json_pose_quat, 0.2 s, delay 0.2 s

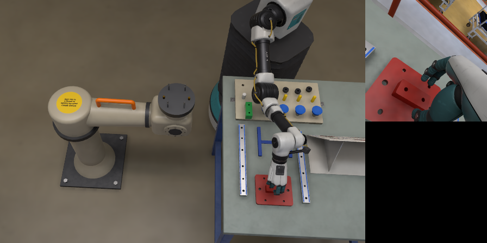R 619 -583 925, 0 0 -100, 77 -64 0, 50, tips 15 14 125, 24 79 125, 7 80 125, -10 40 66, -21 39 59. Base. Camera 801 -1271 2524, -36 30 -88, 61 79 2
{"arm": {"position": [0.619, -0.583, 0.925], "rotation": [0.000, 0.905, 0.425, -0.002], "gripper": 0.050, "thumb": [0.015, 0.014, 0.125], "index": [0.024, 0.079, 0.125], "middle": [0.007, 0.080, 0.125], "ring": [-0.010, 0.040, 0.066], "little": [-0.021, 0.039, 0.059]}, "base": [0.000, 0.000, 0.000]}

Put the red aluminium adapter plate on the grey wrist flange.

{"arm": {"position": [0.622, -0.583, 0.912], "rotation": [-0.001, 0.905, 0.425, -0.001], "index": [0.024, 0.080, 0.125], "ring": [-0.010, 0.041, 0.065]}}
